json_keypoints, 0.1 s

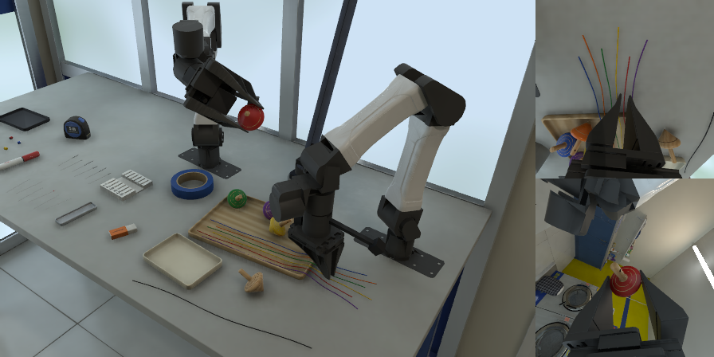R 305 68 352, 30 95 -6, -57 23 79, 48. L 252 237 34, -2 -1 -100, 100 -9 -2, 12. Camera 933 603 750, -66 -52 -54, -63 78 2
{"right": {"points": [269.0, -46.4, 359.9, 324.6, 59.8, 325.4, 286.2, 75.6, 378.8]}, "left": {"points": [254.5, 238.0, 153.6, 267.9, 235.2, 33.3, 236.3, 238.1, 33.9]}}

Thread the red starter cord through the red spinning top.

{"right": {"points": [269.1, -46.3, 359.7, 323.4, 60.4, 327.0, 287.5, 75.2, 376.9]}, "left": {"points": [254.4, 235.6, 141.4, 268.2, 234.8, 21.1, 236.4, 235.6, 21.7]}}
